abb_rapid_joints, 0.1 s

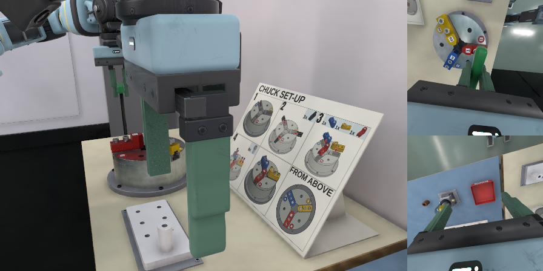R joints 4 113 16 125 -66 85 -142, 312 -388 300, 0 0 -100, 0 100 0, 110. L joints 118 64 -96 125 -78 93 -35, 353 281 262, 1 -1 -100, -99 12 -1, 17. Torso joints 510. Base. Camera 255 -598 413, 34 89 -31, 93 -36 -2
T_ROB_R: MoveAbsJ [3.9,112.8,15.8,125.0,-66.0,84.6,-141.9], vmax, fine, tool0;
T_ROB_R: g_MoveTo 110.0;
T_ROB_L: MoveAbsJ [117.8,63.7,-96.2,125.1,-77.9,93.2,-35.4], vmax, fine, tool0;
T_ROB_L: g_MoveTo 17.4;
Set_torso [509.5];
Set_base [0.0,0.0,0.0];

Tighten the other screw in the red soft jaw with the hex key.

T_ROB_L: MoveAbsJ [118.6,63.7,-97.0,125.0,-77.5,92.8,-6.6], vmax, fine, tool0;
T_ROB_L: g_MoveTo 0.0;
Set_base [0.0,0.1,0.0];
